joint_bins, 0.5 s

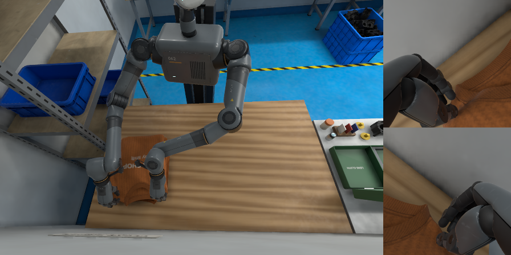R joints 40 36 -31 71 41 -60 15, 721 -266 74, -4 -1 -100, 98 17 -4, 8, tips 17 35 123, 25 59 124, 6 59 124, -14 59 121. L joints 72 18 -84 72 41 -70 90, 656 -63 76, -5 -1 -100, -98 -17 5, 7, tips 17 -36 123, 25 -59 124, 6 -59 124, -14 -59 121. Torso joints 640. Base. Camera 741 186 957, -46 -16 -87, -19 98 -8

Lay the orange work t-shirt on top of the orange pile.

122 132 131 140 123 125 136 63 128 122 128 129 134 128 128 134 128 127 134 128 129 131 129 138 126 121 132 65 128 135 128 129 122 128 128 121 128 127 122 128 128 128 128 128
